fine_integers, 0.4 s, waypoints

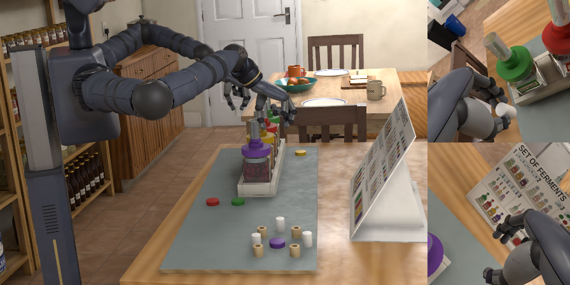R 537 -345 241, -1 2 -100, 99 -12 -1, 46, tips 14 16 124, 24 77 125, 6 77 125, -10 40 66, -21 40 59. L 568 162 184, 1 0 -100, -97 26 0, 15, tips 15 -32 124, 24 -61 125, 7 -61 125, -10 -40 59, -21 -40 54. Base. Camera 28 -1897 669, 20 94 -28, 97 -23 -8
53704,-34545,24131,-23298,-20732,-97,4613,1450,1591,12448,2389,7723,12544,632,7687,12502,-984,4025,6594,-2129,3964,5872,56784,16199,18397,-19126,24866,-38,1453,1521,-3182,12402,2403,-6140,12515,661,-6130,12512,-973,-4008,5950,-2126,-3991,5383,0,0,0

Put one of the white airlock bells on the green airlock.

52496,-45349,19833,-23204,-20616,-70,4710,1459,1521,12443,2392,7716,12547,634,7663,12495,-988,3997,6565,-2140,3862,5951,61952,11646,28052,-19338,24723,35,39,1614,-4397,12038,2281,-5523,12326,636,-5561,12304,-970,-4184,5588,-2147,-4159,5069,-5,-1,-5
